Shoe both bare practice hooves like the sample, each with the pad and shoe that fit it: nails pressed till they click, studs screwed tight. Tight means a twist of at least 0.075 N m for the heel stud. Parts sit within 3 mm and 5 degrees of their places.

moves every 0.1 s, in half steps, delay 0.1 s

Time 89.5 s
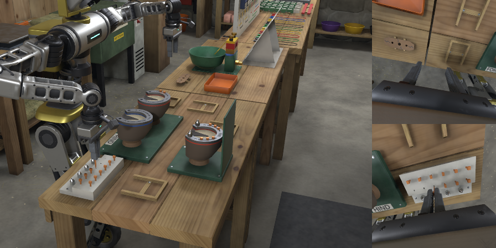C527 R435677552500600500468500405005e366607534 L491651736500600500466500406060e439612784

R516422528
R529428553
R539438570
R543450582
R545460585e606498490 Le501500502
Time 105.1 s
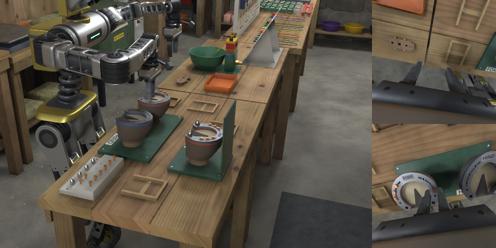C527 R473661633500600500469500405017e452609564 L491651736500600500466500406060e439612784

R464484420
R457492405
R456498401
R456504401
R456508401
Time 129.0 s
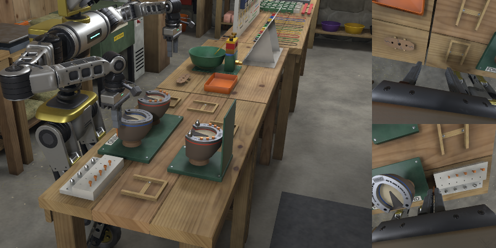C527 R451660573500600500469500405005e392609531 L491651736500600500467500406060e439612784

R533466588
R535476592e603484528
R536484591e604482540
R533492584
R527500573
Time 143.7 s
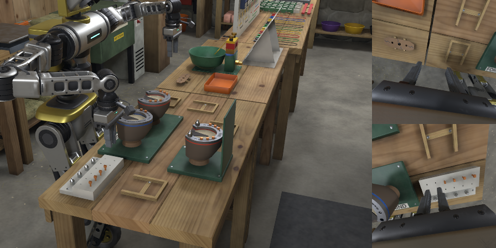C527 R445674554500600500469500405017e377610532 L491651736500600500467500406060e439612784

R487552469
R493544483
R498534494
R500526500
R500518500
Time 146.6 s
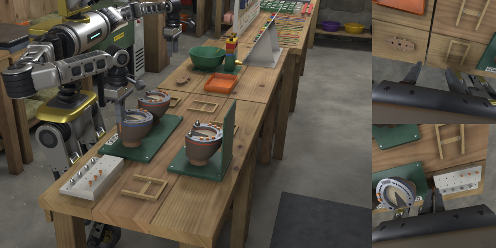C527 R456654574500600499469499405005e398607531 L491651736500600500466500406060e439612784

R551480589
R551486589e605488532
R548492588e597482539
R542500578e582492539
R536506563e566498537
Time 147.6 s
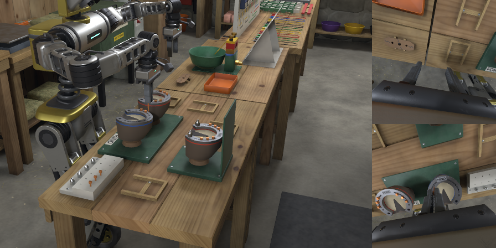C527 R474654606500600500469500405005e434605545 L491651736500600500466500406060e439612784

R500514500
R500512500
R500510500
hold
R499502498
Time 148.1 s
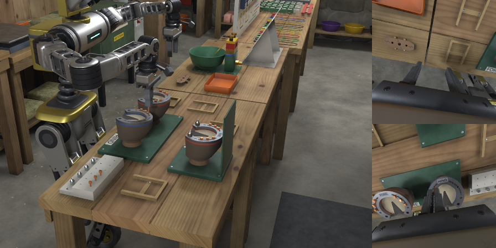C527 R474658606500600500469500405005e434607546 L491651736500600500467500406060e439612784

hold
hold
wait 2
R500510500
R500522500
R500530500
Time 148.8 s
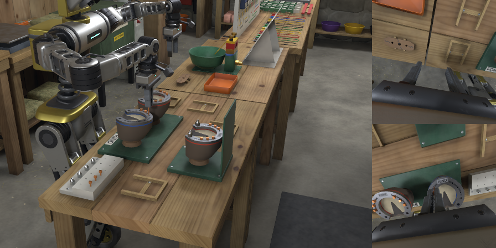C527 R474659606500600500469500405005e434608545 L491651736500600500467500406060e439612784

R500532500
R500528500
R500522500
R501516502
R502512499
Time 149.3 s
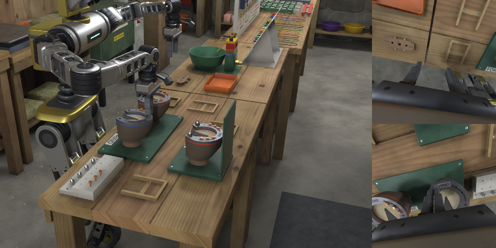C527 R473666606500600500469500405005e434611545 L491651736500600500467500406060e439612784

hold
hold
R500506500
R500502500
R500498500
R502496499
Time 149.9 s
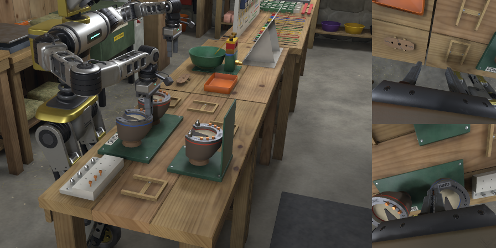C527 R473666606500600500469500405005e434611545 L491651736500600500467500406060e439612784

hold
hold
R502496499500500500512
hold
hold
hold
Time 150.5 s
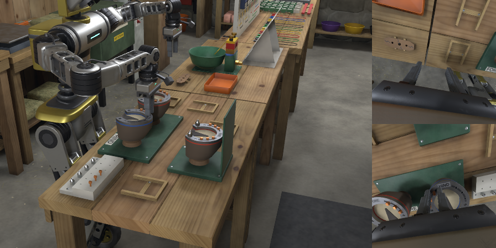C527 R474665605500600500469500405017e434611545 L491651736500600500467500406060e439612784

R498492501
R498480501
R493474490
R485476469
R472482445
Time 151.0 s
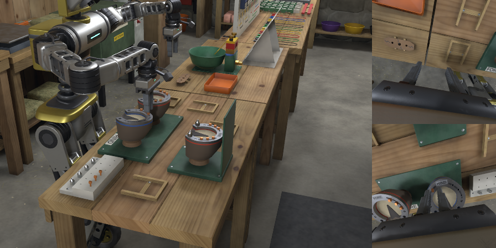C527 R472660603500600500469500405017e431609543 L491651736500600500466500406060e439612784

R457494420
R449504406
R449512405
R450518404
R450524404
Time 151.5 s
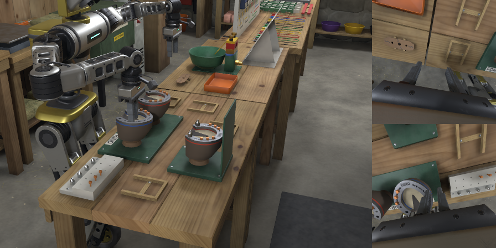C527 R460661580500600500469500405017e410609533 L491651736500600500467500406060e439612784

R449528406
R450532408
R453538409
R456546412
R461550423
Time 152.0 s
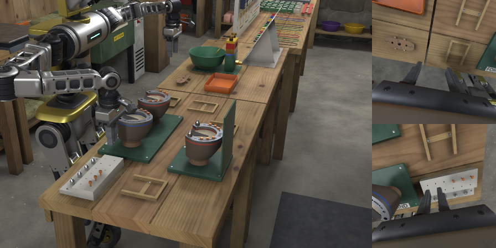C527 R445672552500600500469500405017e377609532 L491651736500600500467500406060e439612784

R469550442
R479546461
R488542477
R495536487
R498528496
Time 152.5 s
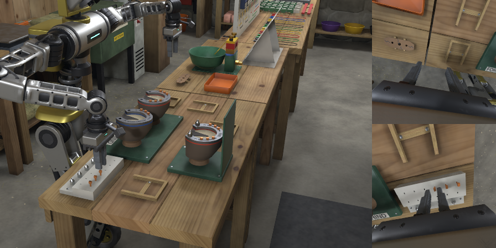C527 R440684542500600500469500405017e372609533 L491651736500600500467500406060e439612784

R500520500
R501512502
R501506502
hold
hold
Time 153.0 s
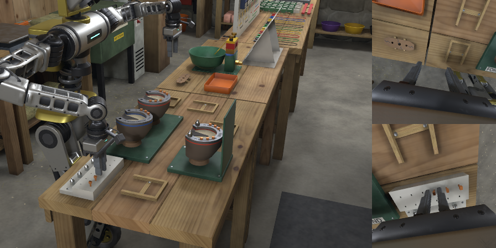C527 R440687542500600500469500405017e372609533 L491651736500600500466500406060e439612784

hold
hold
hold
R500500500500500500483
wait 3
R500494500
R500482500
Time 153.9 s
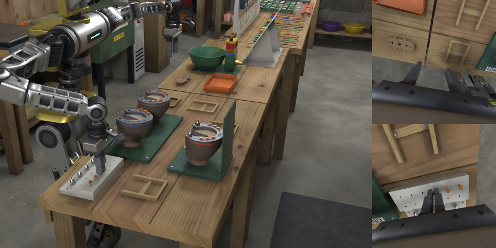C527 R440687542500600500469500405005e372609533 L491651736500600500466500406060e439612784

R500468500
R500456500
R502442504
R505430511
R512424528
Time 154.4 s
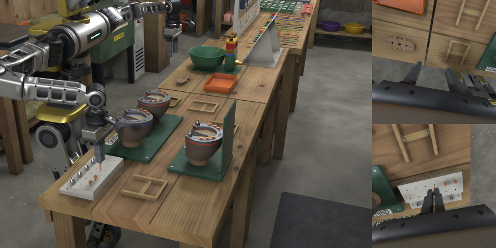C527 R440675543500600500469500405005e370608533 L491651736500600500467500406060e439612784

R519426550
R528434571
R532444580
R534452585e574494490 Le501500502
R534460590
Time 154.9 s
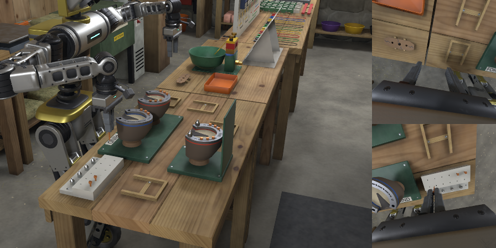C527 R447657560500600500469500405005e379609531 L491651736500600500466500406060e439612784

R535468592
R535478592
R533488584e591486514
R528498571e576490515
R522508552
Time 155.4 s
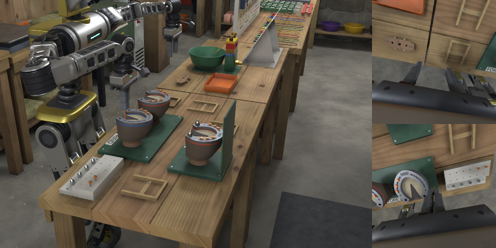C527 R456650584500600499469499405005e405606532 L491651736500600500466500406060e439612784

R513520531
R507524517
R501522506
R501518502
R500514500
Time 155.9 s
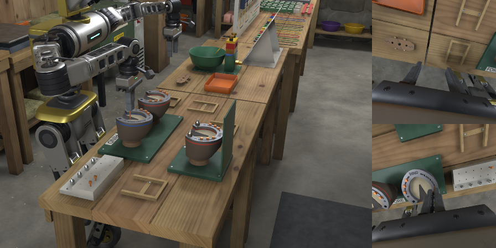C527 R459656591500600500469500405005e414607535 L491651736500600500466500406060e439612784

R500512500
R500508500
R500506500
hold
hold
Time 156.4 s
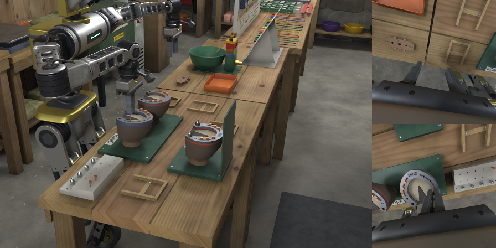C527 R459658591500600500469500405005e414608535 L491651736500600500467500406060e439612784

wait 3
R500510500
R500522500
R500530500
R500532500
R500528500
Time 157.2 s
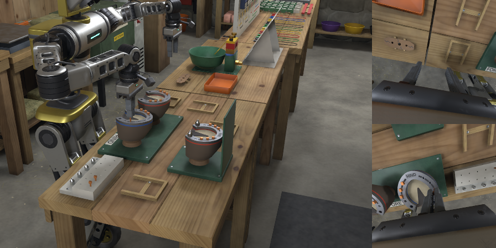C527 R459663591500600500469500405005e414611535 L491651736500600500467500406060e439612784

R500522500
R500514500
R502512499
hold
hold
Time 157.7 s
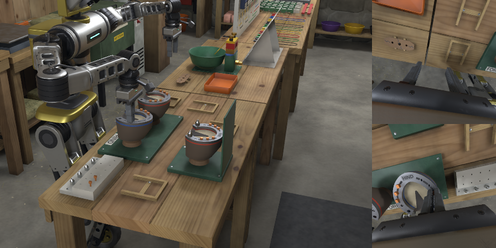C527 R459666590500600500469500405005e413612535 L490651736500600500466500406060e439612784

R501506502
R501502502
R501498502
R503496501
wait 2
R503496501499500498512
hold
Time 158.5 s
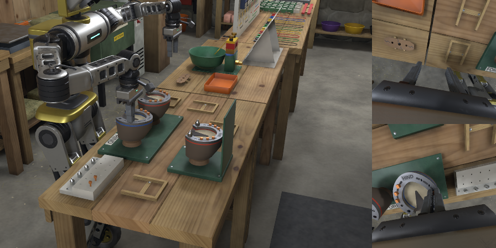C527 R459666590499600500469500405005e414612535 L491651736500600500467500406060e439612784

hold
R500498500
R499492498
R497482499
R497478493
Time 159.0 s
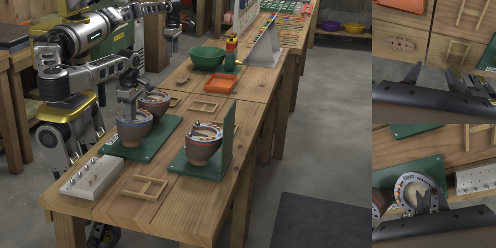C527 R459665591500600500469500405017e414611535 L491651736500600500466500406060e439612784

R492478477
R483484455
R472494429
R468506414
R465514408
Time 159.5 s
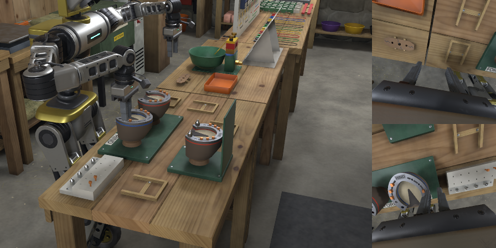C527 R454660578500600500469500405017e397610531 L491651736500600500466500406060e439612784

R465522408
R465526408500500500500
R464532411
R467536412
R469542417
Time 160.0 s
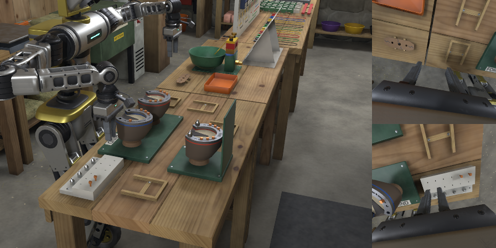C527 R444667553500600500469500405017e374609532 L491651736500600500467500406060e439612784

R472548425
R477548436
R483546455
R488542472
R494536485
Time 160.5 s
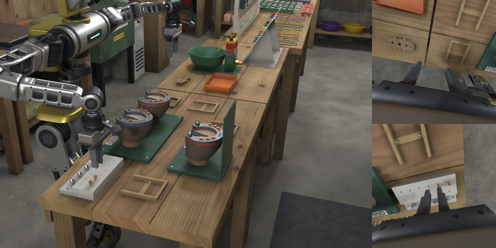C527 R438679536500600500469500405017e368608534 L491651736500600500467500406060e439612784

R498530494
R502522499
R500516500
R500510500
R500506500
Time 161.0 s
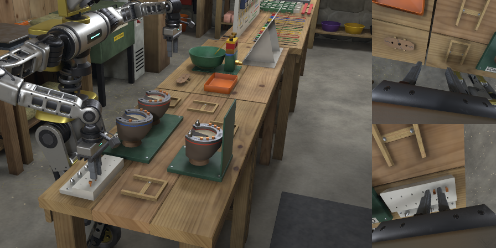C527 R437687534500600500469500405017e369608534 L491651736500600500467500406060e439612784

hold
hold
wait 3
R500500500500500500483
hold
hold
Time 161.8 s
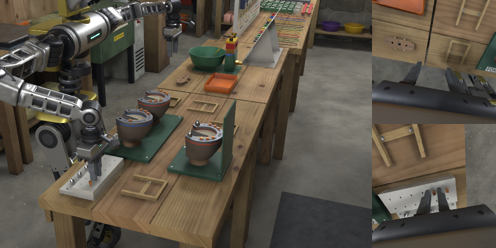C527 R437687534500600500469500405015e369608534 L491651736500600500466500406060e439612784

hold
R500494500
R500482500
R500468500
R500456500
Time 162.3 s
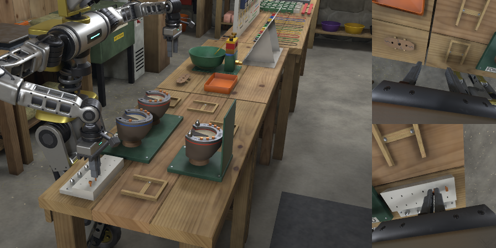C527 R437685534500600500469500405005e369608534 L491651736500600500466500406060e439612784

R502444504
R504428509e492502501
R512420523 Le499496503
R522422547
R531434567
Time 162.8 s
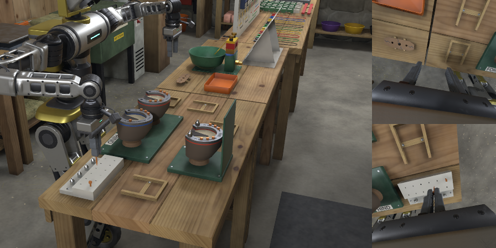C527 R440666538501600500469500405005e367607534 L491650736500600500467500406060e439612784

R538448579
R542460584
R541468587e578498489 Le501500502
R543474590e587494496
R544480592e593492499
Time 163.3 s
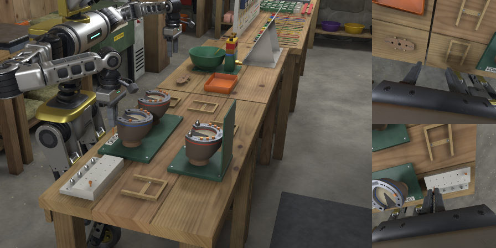C527 R452653564500600499469500405005e388607531 L491651736500600500466500406060e439612784

R543486590
R541492587
R537500578
R529506564
R522510547
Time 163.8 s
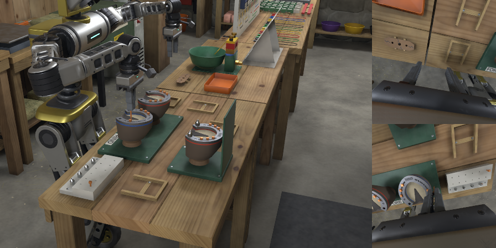C527 R461651585500600499469499405005e410607533 L491651736500600500467500406060e439612784

R515514531
R509518516
R503518507
R501516502
R500514500
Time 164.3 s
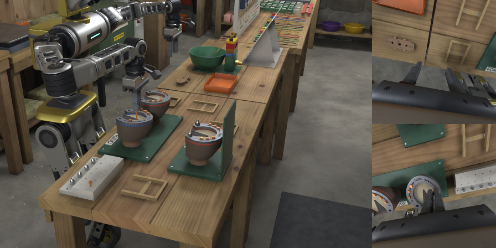C527 R464655591500600500469500405005e418608536 L491651736500600500466500406060e439612784

R499512498
R499508498
R500506500
hold
R500500500
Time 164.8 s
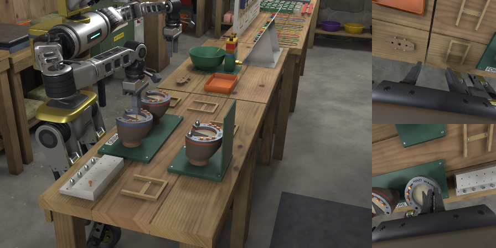C527 R464658591500600500469500405005e418609536 L491651736500600500467500406060e439612784

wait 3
R500510500
R500522500
R500530500
R500532500
R500528500
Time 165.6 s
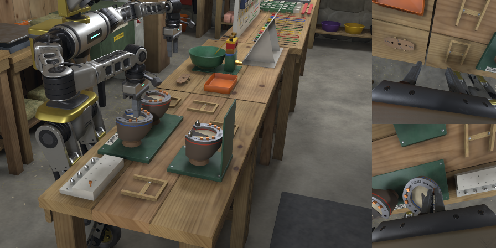C527 R464663591500600500469500405005e417612536 L491651736500600500466500406060e439612784

R500522500
R500516500
R502512499e500498500
hold
hold
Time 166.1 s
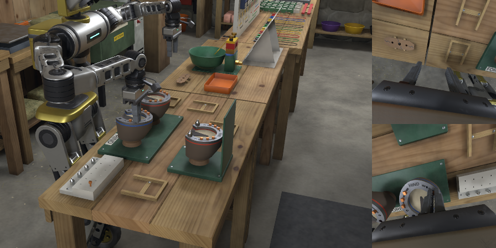C527 R464666591500600500469500405005e417612536 L490650736500600500467500406060e439612784

R502506499
R502502499
R502498499
R502496499
hold
hold
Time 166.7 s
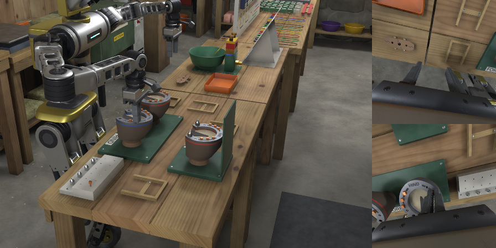C527 R464666591500600500469500405005e417612536 L491651736500600500467500406060e439612784

R502494499500500500512
hold
hold
hold
R498494501
R498482501
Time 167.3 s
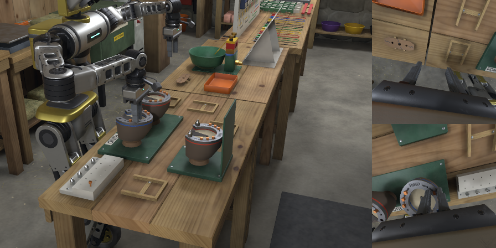C527 R464665590500600500469500405017e417611536 L491651736500600500466500406060e439612784

R495476489
R487476471
R475482446
R462494421
R456506406
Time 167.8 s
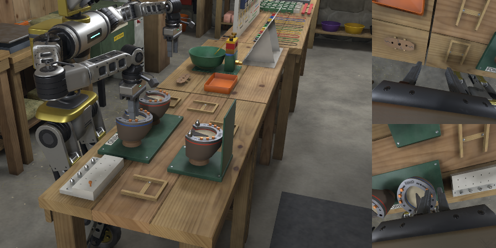C527 R460659582500600500469500405017e404609532 L491651736500600500466500406060e439612784

R456512401
R457518403
R457524403
R456528406
R457532405
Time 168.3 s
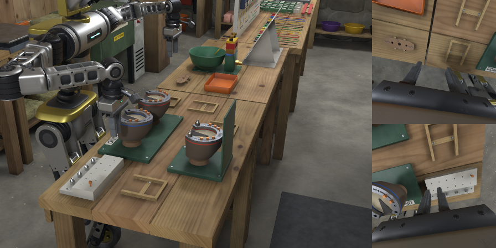C527 R449663557500600500469500405017e382609531 L491651736500600500467500406060e439612784

R459538409
R461546412e453498511
R465550423e466500508
R473550442e480500504
R484546461e492500501
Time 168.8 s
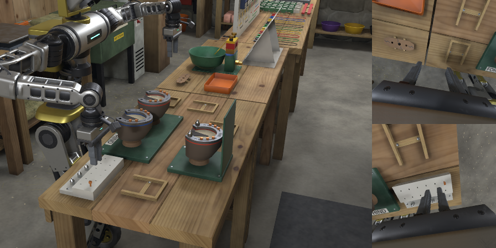C527 R438675533500600500469500405017e367608534 L491651736500600500466500406060e439612784

R491542478
R496534491
R499526498
R500520500
R500514500
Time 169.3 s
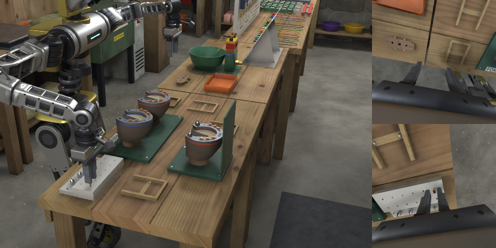C527 R435686527500600500469500405017e367608534 L491651736500600500467500406060e439612784

R500506500
hold
hold
R500500500
hold
hold
R500500500500502500483
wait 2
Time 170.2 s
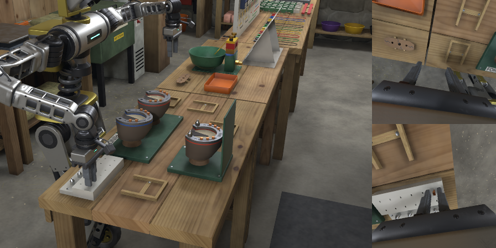C527 R435687527500600500468500405006e368608534 L491651736500600500466500406060e439612784

hold
R500494500
R500482500
R500468500
R500456500
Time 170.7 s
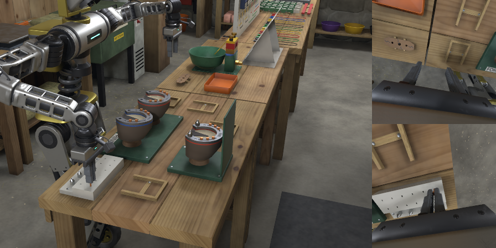C527 R435683527500600500468500405005e366608534 L491651736500600500467500406060e439612784

R502446504
R504434509
R513430525
R526434550
R535442568
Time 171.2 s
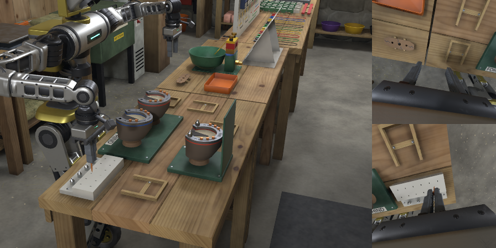C527 R438666533500600500468500405005e366607535 L491651736500600500467500406060e439612784

R542450578
R544460583
R546466587
R546472589e576498489 Le501500502
R546476589e585492494
